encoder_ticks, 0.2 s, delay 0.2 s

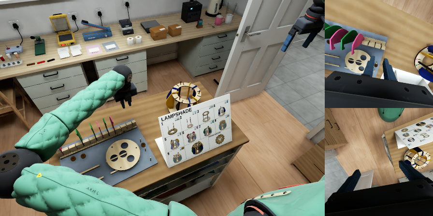R joints 144 63 -122 112 -63 98 -136, 630 -392 537, 0 0 -100, 0 100 0, 110. L joints 101 59 -105 105 91 -81 -122, 775 365 231, 5 1 -100, 22 -98 0, 24. Torso joints 752. Base. Camera 107 410 970, 61 -22 -76, -31 -95 3
3688,2770,665,3327,1332,3167,506,110,3194,2719,858,3240,3086,1122,659,24,752,0,0,2048

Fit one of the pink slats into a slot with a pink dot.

3687,2769,665,3326,1332,3167,505,110,3188,2778,844,3195,3075,1140,540,24,750,0,0,2048
